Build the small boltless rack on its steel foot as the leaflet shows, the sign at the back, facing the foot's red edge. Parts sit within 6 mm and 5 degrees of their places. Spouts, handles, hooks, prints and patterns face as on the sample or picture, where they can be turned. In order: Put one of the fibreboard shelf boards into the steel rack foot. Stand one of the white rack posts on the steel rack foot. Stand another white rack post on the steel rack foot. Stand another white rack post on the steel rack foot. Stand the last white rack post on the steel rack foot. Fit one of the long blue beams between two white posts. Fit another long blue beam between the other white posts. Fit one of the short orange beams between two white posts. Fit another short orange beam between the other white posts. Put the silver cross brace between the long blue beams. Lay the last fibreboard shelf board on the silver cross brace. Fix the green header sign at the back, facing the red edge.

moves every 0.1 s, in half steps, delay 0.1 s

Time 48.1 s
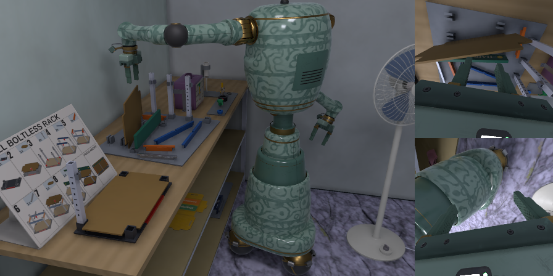C526 R656753744457587474575550544110e628656744 L414634668499600500541501591046e470575621

B505493496
hold
hold
hold
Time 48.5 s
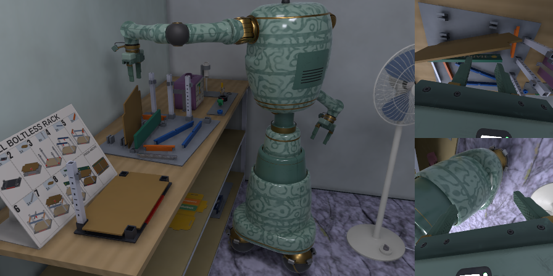C526 R659753747457587475576550543110e630656748 L416635674499600500542500591046e471575627

hold
hold
hold
hold
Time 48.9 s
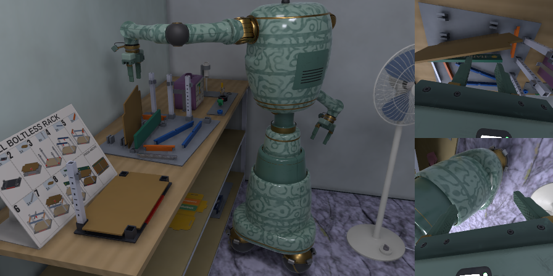C526 R659753747457587475576550543110e630656748 L416634674499600500542500591046e471575627

L503496516
L509492537
L516488565500498500500
L520486585500496500500
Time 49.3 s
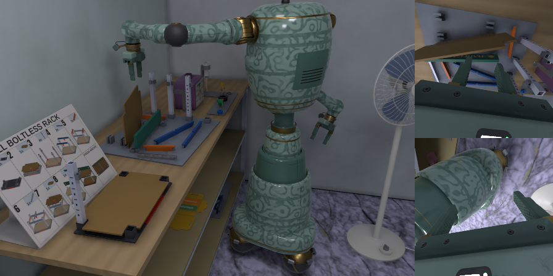C526 R658753747457587475576550543110e630656748 L417634679499600500542500591046e470576629

L522488596500494500500
L522490598500494500500
L524496597500494500500
L526504597500494500500
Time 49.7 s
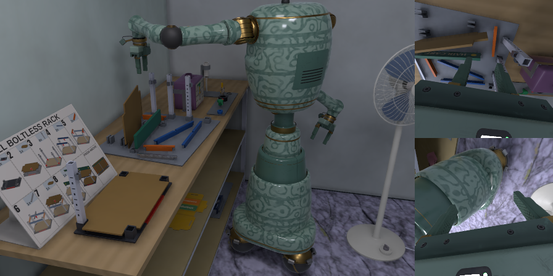C526 R658753747457587475576550543110e630656748 L421631699499600500538500593046e465580639

L526514591500494500500
L525522582500494500500
L519534557
L510544533
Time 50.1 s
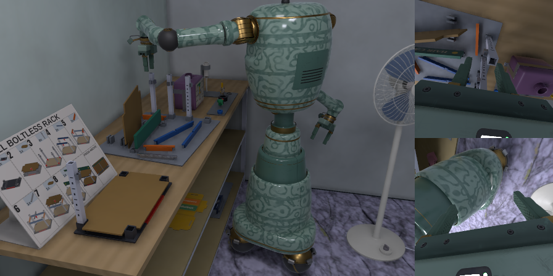C526 R658753747457587475576550543110e630656748 L426635718499600500534501594046e460585652

L504548512
L501544503
L500532500
L500520500
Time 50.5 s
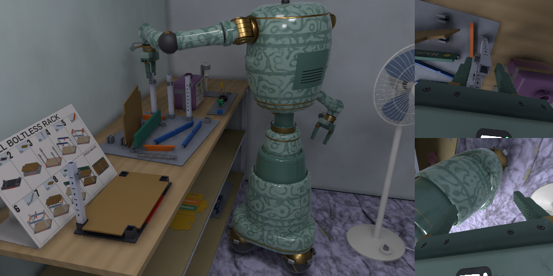C526 R658753747457587475576550543110e630656748 L427645720499600500534501594046e460588656

hold
hold
hold
L500500500502500501460
L500500500500500500460
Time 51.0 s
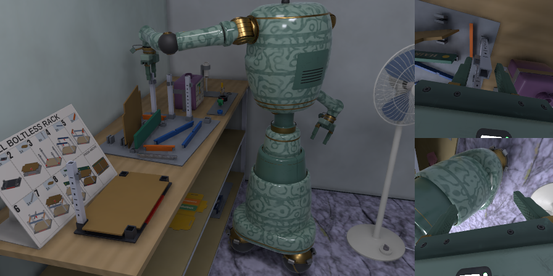C526 R658753747457587475576550543110e630656748 L427646721499600500534501594046e460589656

L501500498500500500460
L502498501500500500481
hold
L500498500
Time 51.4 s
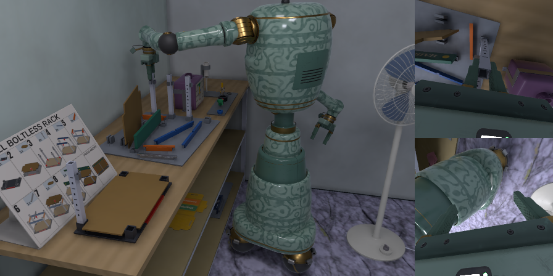C526 R658753747457587475576550543110e630656748 L427646720499600500534500594019e460589655

L501494498
L501486498
L500472500
L500458500
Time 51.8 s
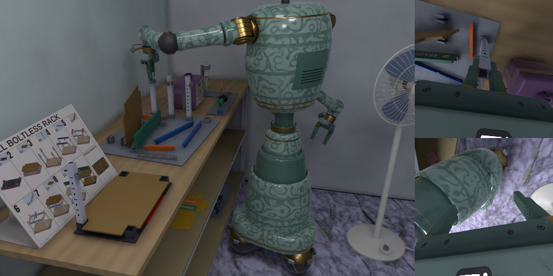C526 R658753747457587475576550543110e630656748 L427645720499600500534500594020e460589655

L500444494
L501436479500502500500
L500434458500504500500
L498438436500508500500
